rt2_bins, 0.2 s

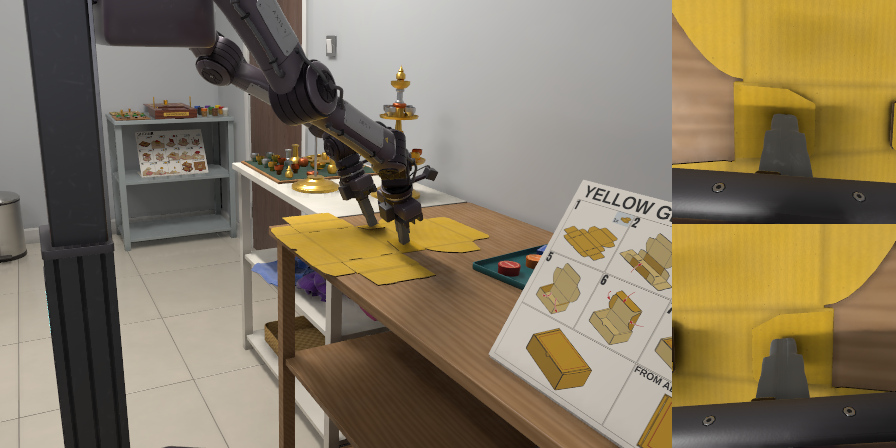R 589 4 24, 33 24 -91, 8 -97 -22, 0. L 589 155 24, 33 -24 -91, -8 -97 22, 0. Base. Camera -161 -1137 456, 43 86 -28, 90 -44 2

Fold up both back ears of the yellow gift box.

0 128 126 137 127 128 128 255 128 130 137 129 128 128 255 128 128 128
